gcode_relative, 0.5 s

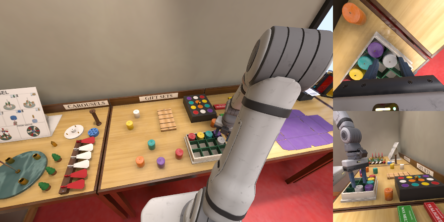R 407 -223 82, 4 -4 -100, -69 -73 0, 50. Base. Camera 4 139 705, 71 -10 -69, -14 -99 0

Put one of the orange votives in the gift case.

G91 G1 X99.1 Y-20.8 Z6.3 A2.0 B2.0 C7.8 S64.7
